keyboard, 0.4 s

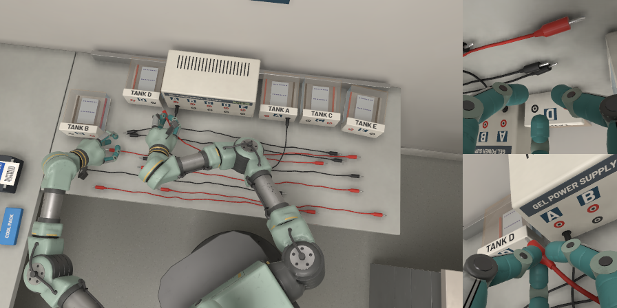R -217 1087 400, -2 50 87, 44 78 -44, 6, tips 0 -7 146, 13 7 146, -10 5 146. L -404 1156 338, 34 77 54, -94 32 14, 26, tips 0 21 147, 18 -10 147, -18 -10 146. Base. Camera 1242, 0 97 25, 100 0 0

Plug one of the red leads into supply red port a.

R> d4 f58 w26 i5 e12 l1 x6
